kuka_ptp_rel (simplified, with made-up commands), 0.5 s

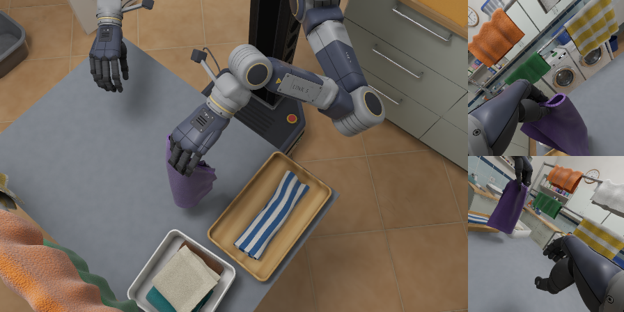R joints 65 63 -82 120 54 -43 23, 491 -92 192, 35 38 -86, 74 45 50, 50, tips 15 15 124, 21 80 125, 4 80 125, -12 80 122, -28 82 109. L joints 51 84 -55 101 56 -78 33, 580 217 312, 33 -4 -94, -93 12 -33, 1, tips 15 -46 124, 20 -60 128, 4 -64 127, -13 -68 122, -28 -75 109. Torso joints 542. Base. Camera 766 494 1099, -30 -23 -93, -61 79 0

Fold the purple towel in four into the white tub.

R: PTP_REL {A1 0.03, A2 -0.07, A3 -0.08, A4 -0.02, A5 -0.06, A6 0.05, A7 -0.05}
R: GRIP(50.1)
L: PTP_REL {A1 4.60, A2 -2.91, A3 5.78, A4 -13.01, A5 17.00, A6 5.53, A7 -29.83}
L: GRIP(0.0)
